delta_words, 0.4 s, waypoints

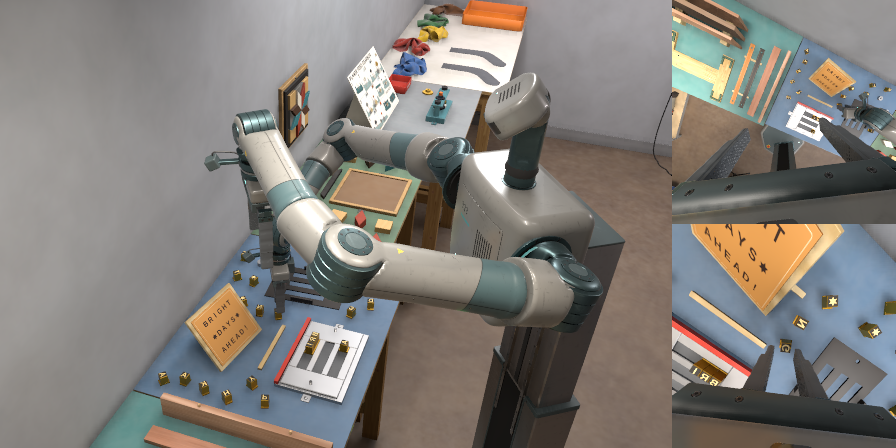R -128 1302 1451, 1 100 0, -20 0 98, 36. L -132 815 1095, 0 100 0, -26 0 96, 128. Base. Camera 1359, 2 57 82, 100 -3 0

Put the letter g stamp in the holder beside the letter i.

R left 3 down 29 away 2 ccw 2 L right 0 tipaway 0 B500500500
